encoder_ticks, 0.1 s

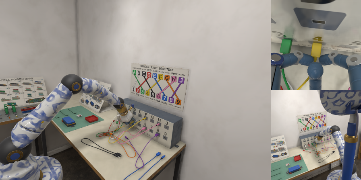R joints 6 37 7 88 4 20 107, 721 4 53, 57 8 -82, -29 -91 -29, 16, tips 0 -13 131, 10 9 135, 18 -11 95. Torso joints 425. Base. Camera 30 -677 561, 70 67 -24, 70 -71 6
2121,2469,2126,3049,2095,2280,3265,16,0,-13,131,10,9,135,18,-11,95,425,0,0,2048

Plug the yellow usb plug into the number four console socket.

2119,2472,2124,3042,2095,2281,3268,26,0,-21,133,22,8,140,18,-11,96,425,0,0,2048
